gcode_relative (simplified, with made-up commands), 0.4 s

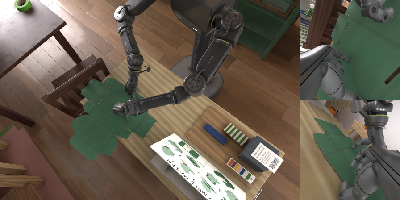R 549 31 6, 27 20 -94, 76 56 33, 20, tips 14 16 91, 14 61 92, 5 36 63, -8 34 56, -18 33 50. L 677 70 10, 35 5 -94, -21 98 -3, 60, tips 10 10 101, 13 -88 104, 5 -37 62, -8 -33 56, -18 -33 50. Base. Camera 694 531 1071, -17 -36 -92, -77 63 -11

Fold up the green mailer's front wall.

T1 G91 G1 X1.7 Y0.3 Z4.5 A0.2 B-0.2 C0.0 S5.8
T1 M100 (thumb) 0.3 -1.0 0.0
T2 G91 G1 X0.3 Y0.7 Z1.8 A0.0 B0.0 C0.0 S45.5
